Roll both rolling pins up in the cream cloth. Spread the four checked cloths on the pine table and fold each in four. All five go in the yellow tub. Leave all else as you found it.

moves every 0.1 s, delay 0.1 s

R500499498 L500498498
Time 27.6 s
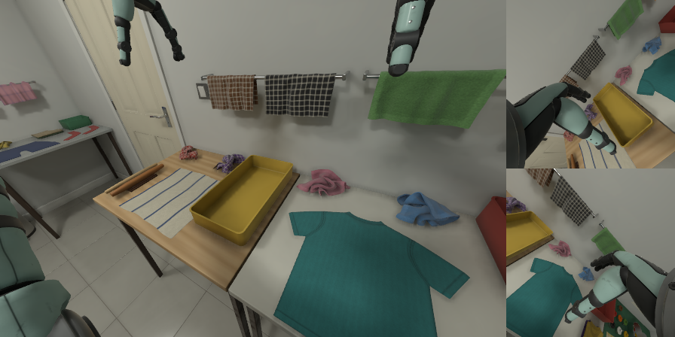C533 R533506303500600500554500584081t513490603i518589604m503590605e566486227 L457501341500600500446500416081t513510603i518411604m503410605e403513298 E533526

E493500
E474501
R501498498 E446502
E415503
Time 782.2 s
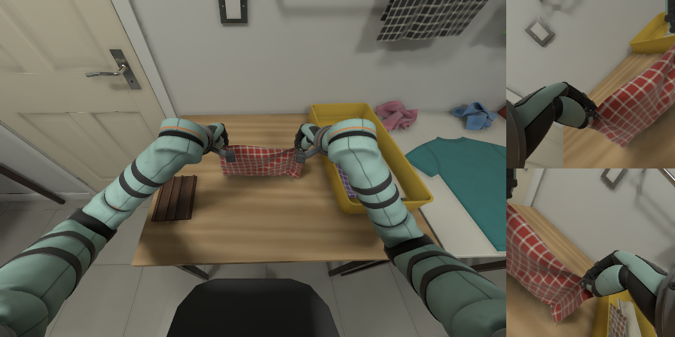C553 R531599338486597520493479597000t515538603i518547605m504542603e583609272 L478599338513597519492521403000t511459601i518453605m503454604e411599283 E500546

R500515484 L500516484500500502500
R500515484500500499500 L500516484
R500516484500500498500 L500516484500500501500
R499516484 L500516485500500502500
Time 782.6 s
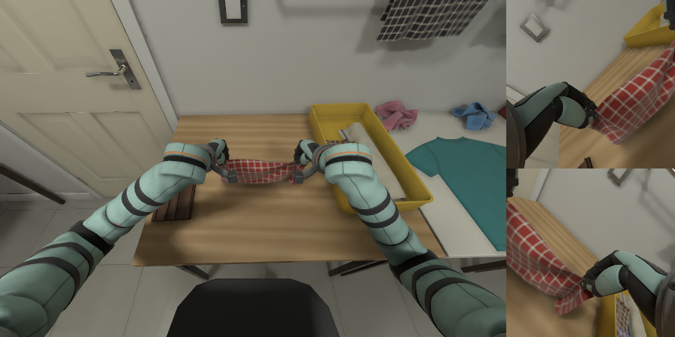C553 R531607331489597520493479597000t515538603i518547605m504542603e585613264 L478607332512597520491521403000t511459601i518453605m503454604e410604277 E500546

R499516485500500499500 L501515485
R500513488500500499500 L501512488500500501500
R500508491 L500508491
R500503495 L500504495
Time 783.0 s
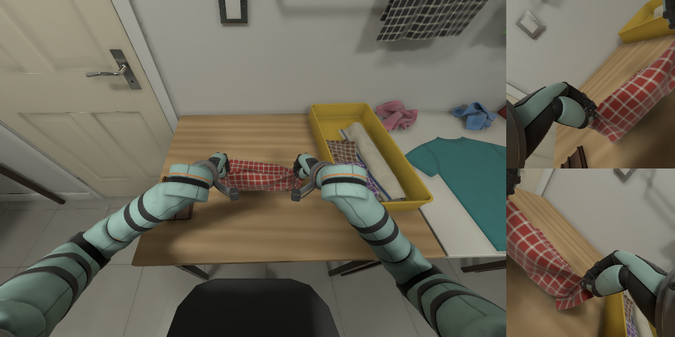C553 R531614326491597520492479597000t515538603i518547605m504542603e587616257 L478613326510598520491521403000t511459601i518453605m503454604e409608272 E500546

R500500498499500499500
hold
R500499500500500500500
hold
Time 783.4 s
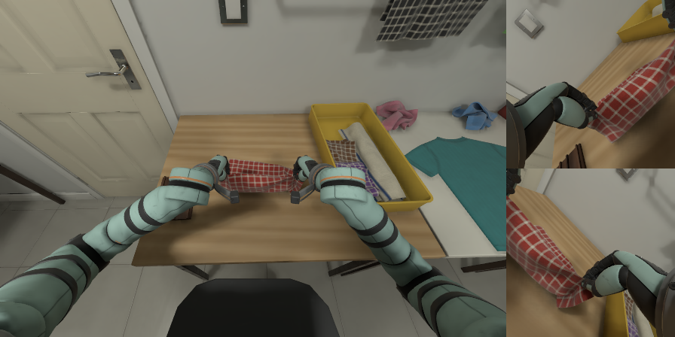C553 R531614325491598520492480598000t515538603i518547605m504542603e587616256 L478614326510598520491520403000t511459601i518453605m503454604e408608271 E500546

hold
hold
R500500495 L499500495
R500501491 L499502491501500501500
R500503487501500499500 L500504487
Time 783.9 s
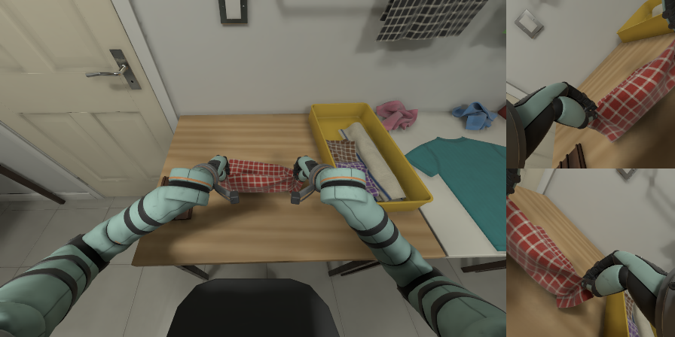C553 R531615325491598520492480598000t515538603i518547605m504542603e587616255 L478614325510598520491520403000t511459601i518453605m503454604e408609270 E500546

R499505484 L501505484
R499507484 L501506484500500501500e497503493
R500507485 L500507485
R500507486500500499500 L500508486
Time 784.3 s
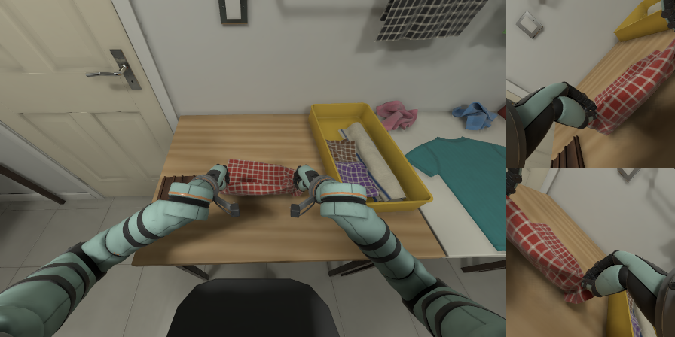C553 R531617319492598521492479597000t515538603i518547605m504542603e588618250 L478617319508598521491521403000t511459601i518453605m503454604e408611267 E500546

R500508486 L500508486
R500509486500500499500 L500509486500500501500
R499510487 L500510487
R499511488 L500511488500500501500
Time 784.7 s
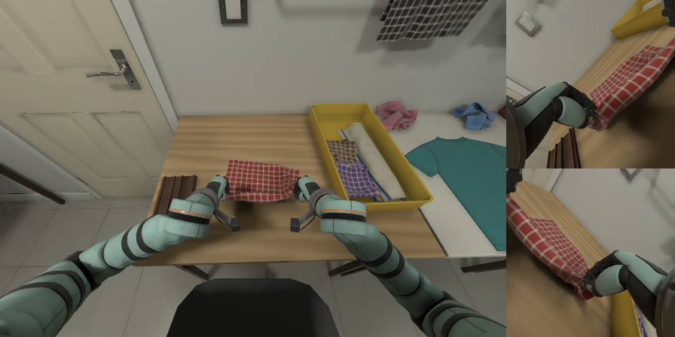C553 R531622313493598521492479597000t515538603i518547605m504542603e590619243 L478621313507598521490521403000t511459601i518453605m503454604e406613262 E500546

R500511488500500499500 L500511488
R500509490 L500509490
R500506493 L500506493
R500503497 L500503497
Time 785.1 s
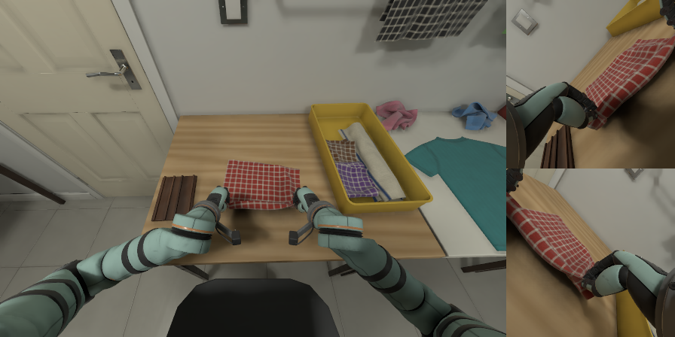C553 R531627308494598521492479597000t515538603i518547605m504542603e592619238 L478626309506598521490521403000t511459601i518453605m503454604e405614258 E500546

R500500499 L500500499500500501500
hold
hold
hold
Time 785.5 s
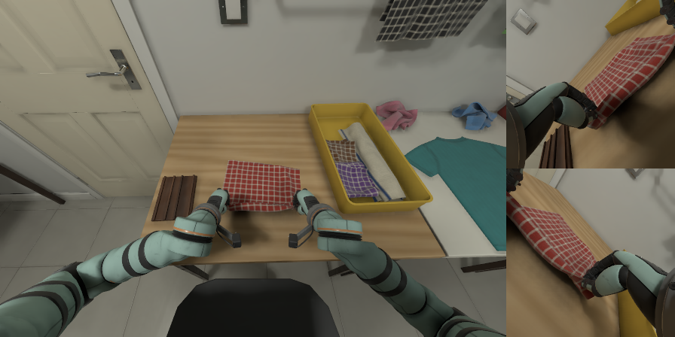C553 R531628308494598521492479597000t515538603i518547605m504542603e592619237 L478628308505598521490521403000t511459601i518453605m503454604e405614258 E500546

B499500500
B491500501
B479500501
B473499501
B478499501
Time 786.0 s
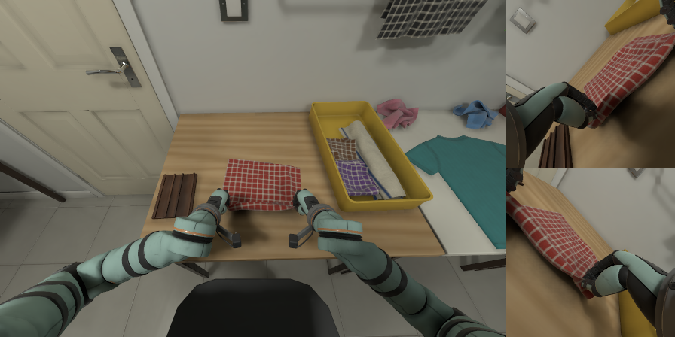C554 R531628306494598520492480598000t515538603i518547605m504542603e592619234 L478628307505598520490520403000t511459601i518453605m503454604e405614255 E500546

hold
hold
hold
hold
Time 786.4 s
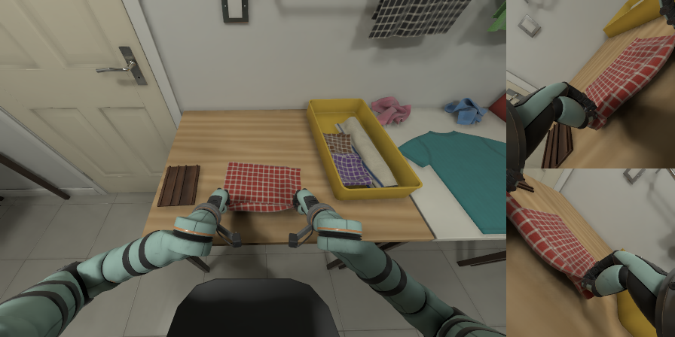C553 R531628309494598521492478597000t515538603i518547605m504542603e592619239 L478627309506598521490522403000t511459601i518453605m503454604e405615260 E500546

hold
hold
hold
hold
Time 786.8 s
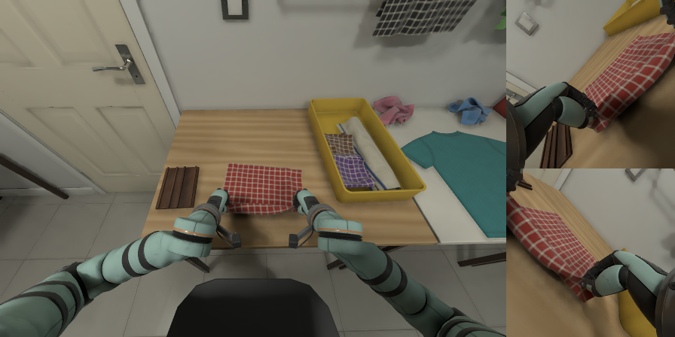C553 R531628307494598521492479597000t515538603i518547605m504542603e592619237 L478627308506598521490521403000t511459601i518453605m503454604e405614258 E500546

hold
hold
hold
hold
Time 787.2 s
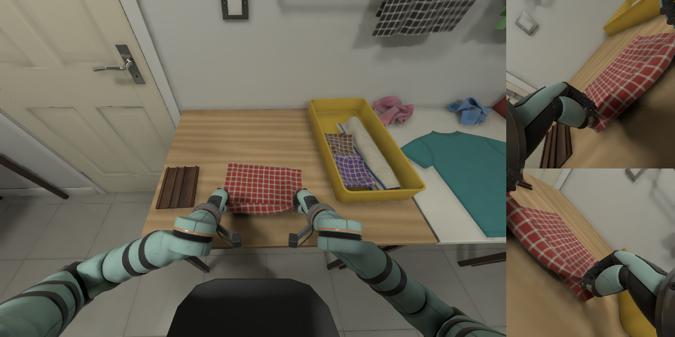C553 R531628308494598520492479597000t515538603i518547605m504542603e592619237 L478628308506598520490521403000t511459601i518453605m503454604e405614257 E500546

L500498497
R500497499 L500498496
L500498495
R500497499 L500497495
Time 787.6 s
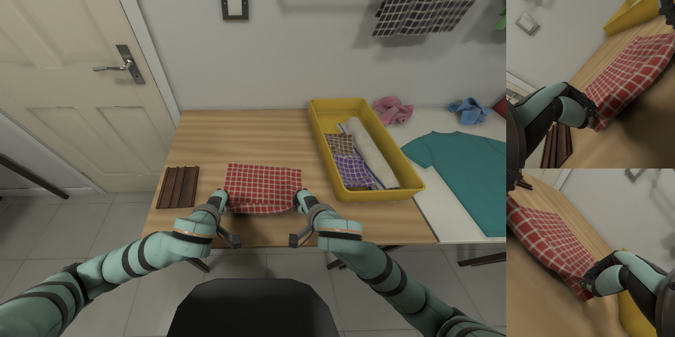C553 R531628308494598521492479597000t515538603i518547605m504542603e592619237 L478627307506598521490521403000t511459601i518453605m503454604e405615257 E500546

hold
hold
hold
R500496501 L500496502
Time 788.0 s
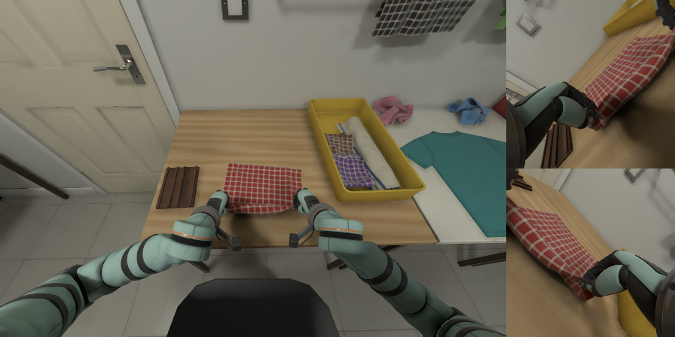C553 R531627307494598521492479597000t515538603i518547605m504542603e592619237 L478627306506598521490521403000t511459601i518453605m503454604e405615256 E500546

R500494503500501500500 L500493505
R500492504 L500490507
R500491505500502500500 L501488509
R501491506 L501489511500501500500
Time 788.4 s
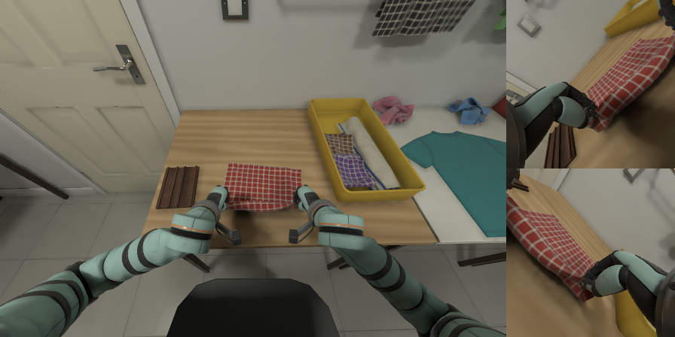C553 R531625309495598520493479598000t515538603i518547605m504542603e590620239 L478624309506598521490521403000t511459601i518453605m503454604e406615258 E500546

R501491507500502499500 L501490512
R500492507501502499500 L501490512e501494512
R500493507501502500500 L500491512e500494513
R501493508501502500500 L500492512501501500500
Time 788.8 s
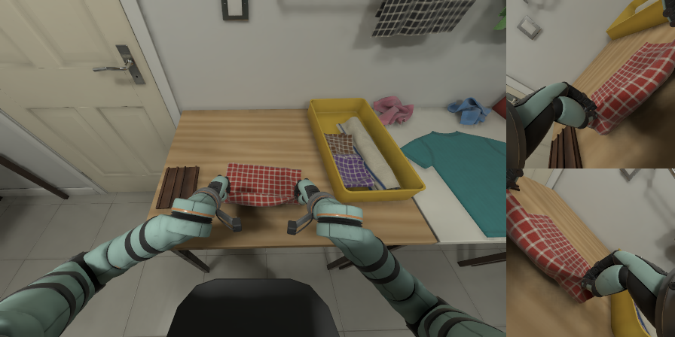C553 R531622313496598521496479598000t515538603i518547605m504542603e587621242 L479620315506598520489521403000t511459601i518453605m503454604e408614263 E500546

R501493509502502499500 L501492513502501501500
R501494509502503499500 L501494514503501501500
R501496508502503499500 L501496514
R501497509503502499500 L501497513502500500500
